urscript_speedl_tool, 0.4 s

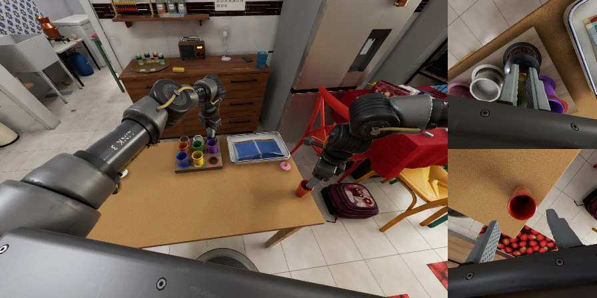R 336 495 282, 0 100 0, 62 0 79, 66. L -69 554 579, 0 100 0, 78 -1 -62, 13. Base. Camera 633, 0 76 65, 100 0 0

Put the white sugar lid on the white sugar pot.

speedl(in_tool([0.000, 0.000, 0.000, 0.00, 0.00, 0.00]), a=5) # right
rq_move(102) # right
speedl(in_tool([0.000, 0.000, 0.000, 0.00, 0.00, 0.00]), a=5) # left
rq_move(177) # left
set_base([0.000, 0.000, 0.000])
